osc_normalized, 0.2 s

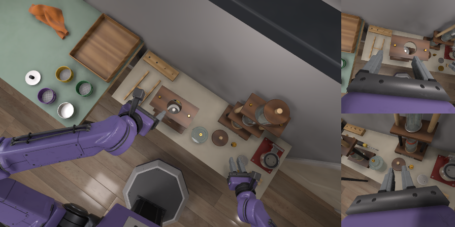R 474 -194 965, 63 30 -72, 41 -91 -2, 22. L 495 194 1169, 55 -8 -83, -14 -99 0, 78. Base. Camera 428 89 1794, 13 6 -99, 45 -89 0

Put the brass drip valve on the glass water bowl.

[0.122, -0.066, -0.270, -0.015, 0.015, -0.216, 0.54, 0.000, 0.000, 0.000, 0.000, 0.000, 0.000, -0.66, 0.000, 0.000, 0.000]
